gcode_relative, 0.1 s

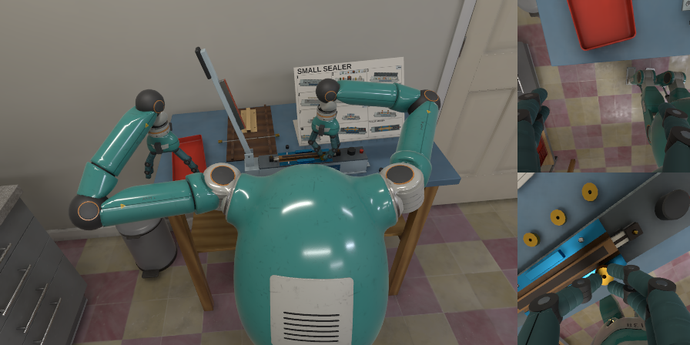R 367 -59 95, -1 1 -100, -39 -92 -1, 5, tips 0 -10 143, 12 12 146, -12 12 146. L 183 403 174, 0 0 -100, 0 -100 0, 126, tips 0 75 145, 12 -74 147, -12 -74 147. Base. Camera -554 28 826, 74 11 -66, 8 -99 -8

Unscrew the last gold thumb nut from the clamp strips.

T1 G91 G1 X0.0 Y0.0 Z2.0 A-0.2 B0.4 C-1.6 S0.0
T1 M100 (thumb) 0.0 -2.7 0.9
T1 M100 (index) 0.0 3.2 0.5
T1 M100 (middle) 0.0 1.8 -0.3
